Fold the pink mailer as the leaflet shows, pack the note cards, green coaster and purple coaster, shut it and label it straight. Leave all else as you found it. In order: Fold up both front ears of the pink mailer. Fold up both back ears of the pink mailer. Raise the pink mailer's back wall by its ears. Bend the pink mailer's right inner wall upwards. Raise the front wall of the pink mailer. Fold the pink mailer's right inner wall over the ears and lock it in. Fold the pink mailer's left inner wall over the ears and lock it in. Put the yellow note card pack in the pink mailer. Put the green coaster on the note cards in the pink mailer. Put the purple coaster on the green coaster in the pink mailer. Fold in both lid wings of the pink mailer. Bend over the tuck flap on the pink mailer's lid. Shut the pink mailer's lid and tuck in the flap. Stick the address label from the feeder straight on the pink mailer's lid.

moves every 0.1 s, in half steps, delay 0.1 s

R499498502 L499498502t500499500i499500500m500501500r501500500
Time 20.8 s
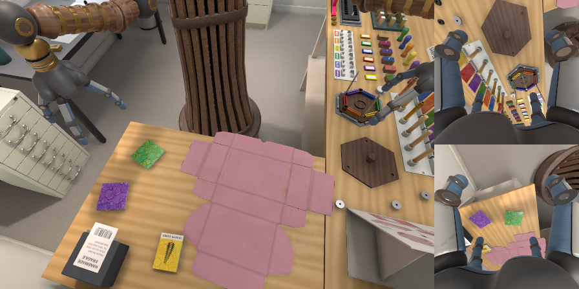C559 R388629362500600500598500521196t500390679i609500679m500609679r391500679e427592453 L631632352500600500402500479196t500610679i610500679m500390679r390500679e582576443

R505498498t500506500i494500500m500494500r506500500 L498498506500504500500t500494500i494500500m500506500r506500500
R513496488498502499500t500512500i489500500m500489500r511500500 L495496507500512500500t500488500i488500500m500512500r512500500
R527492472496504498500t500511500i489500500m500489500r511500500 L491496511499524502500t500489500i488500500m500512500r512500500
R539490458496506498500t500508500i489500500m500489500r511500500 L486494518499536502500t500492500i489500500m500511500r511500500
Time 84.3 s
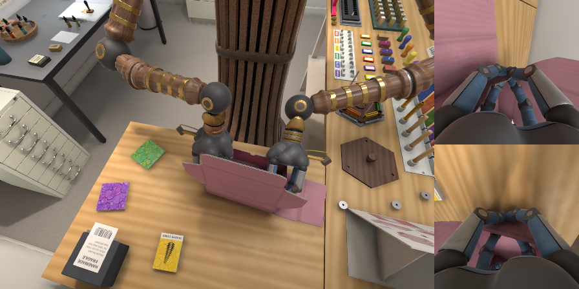C559 R484673329489595471588522541010t500489675i510500674m497519669r484505673e406612409 L536668302477553418558440445001t500510677i510501677m499489677r488499677e650598372

R507498503500498500500
R508500501500498504500t500528478i465499470m509491495r528487479
R508502501503500508500
R510504502505500513500t500527479m510492496r528485479
R510506502506498517500
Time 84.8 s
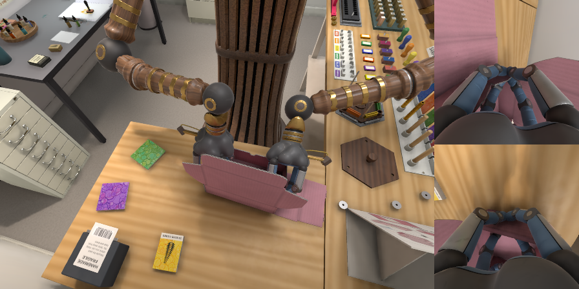C559 R484673329485595473587526542010t500489675i510499674m496519669r484505673e409611405 L536668302477553418558440445001t500510677i510501677m499489677r488499677e650598372

R510510502505498519500i464499468m511494497r527483479
R508514501508500518500
R508516501508500518500t500526480i466502472m504482488r531496477
R508518501509500521500
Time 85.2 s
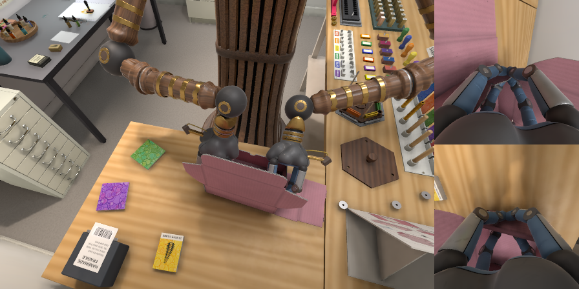C559 R484673329473593476583535543011t500488676i510498674m496519669r483504673e414609398 L536668302477553418558440445001t500510677i510501677m499489677r488499677e650598372

R509520499509500521500
R509522499508498518500
R506522500507498514500
R506524500506498511500
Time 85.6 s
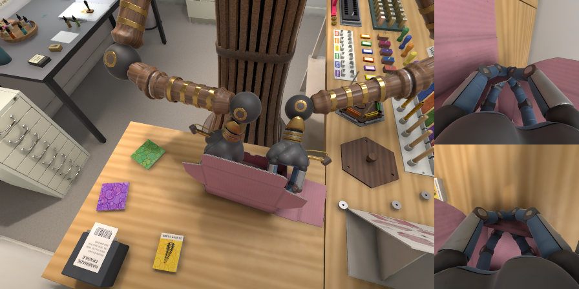C559 R484674329461590480578543544011t500487676i510497674m494518668r484506672e420608392 L536668302477553418558440445001t500510677i510501677m499489677r488499677e650598372

hold
hold
L497506497491496501500t500474481i464499471m501535471r536501471
L498504495493496501500t500488493i483500490m500516490r517500490
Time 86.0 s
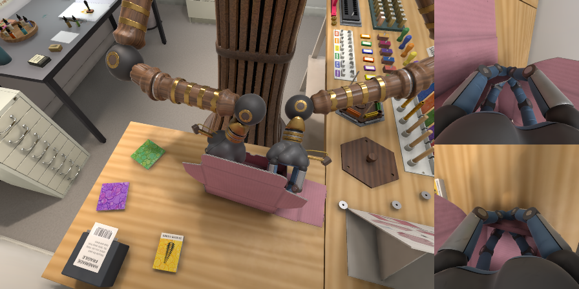C559 R484674329459589481578545544011t500487677i510497674m494518667r484506672e421608391 L536668302477553418558440445001t500510677i510501677m499489677r488499677e650597372

L500502496497498501500t500501500i500499500m500500501r500499500
L500500496503500499500i501500500m500499500r499500500
R504522502 L500494496508502497500t500501499i501499499m500499499r499500499
R504522502504498502500 L501486498512504496500t500501499i501499499m501498499r499500499
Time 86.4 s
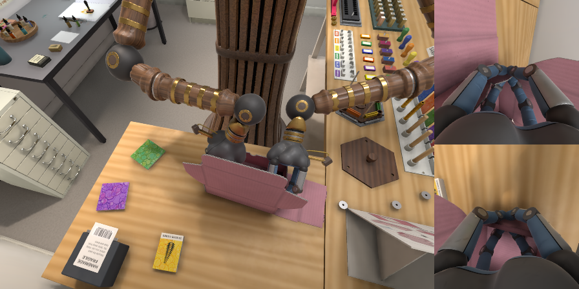C559 R485674329460589481578545544011t500487677i510497674m494518667r484506672e421608391 L536668302476556421557442442006t500513678i512501678m498487678r486499678e650595370

R501520503502498496500 L502474505515504495500t500504499i504499499m501496499r496500499
R498516504501498492500 L505462513520504493500t500511500i511500500m501489500r488501500
R498512504498498488500 L508456518523504492500t500517501i518499501m501483501r483501501
R498510504496498488500 L511454520525504491500t500518501i520500502m500481502r481501502
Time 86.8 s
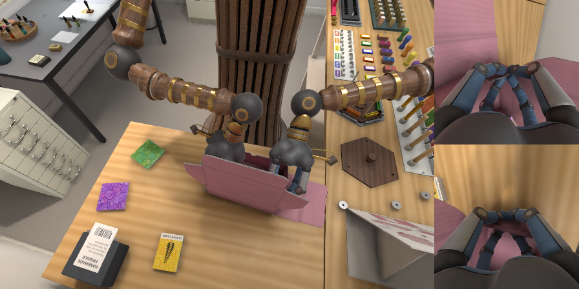C559 R485674329465591479580540544011t500488676i509498674m494518668r484507672e417609395 L537663303477567429553448433022t500521678i520501677m500479677r479499677e653584363

R498506506497498486500 L518456520534504490500t500517500i519500501m500481501r482501501
R498502506495498485500 L526460521542504491500t500517501i518500501m500482501r483501501e514406456
R498500504495500487500 L531468519546504493500m500488500
R498498504496500488500 L534474518548502494500t500506500e508404464
